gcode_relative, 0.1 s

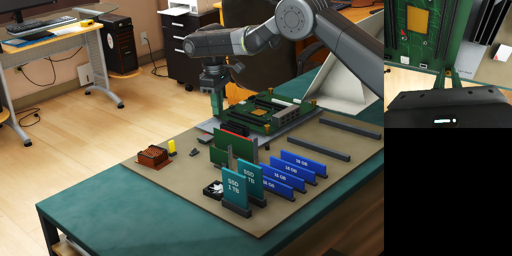R 799 -16 47, 0 0 -100, -31 95 0, 14. Base. Camera -230 970 670, 69 -58 -43, -68 -73 -10

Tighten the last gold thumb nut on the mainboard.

G91 G1 X0.0 Y0.0 Z0.0 A0.0 B0.1 C0.1 S29.4
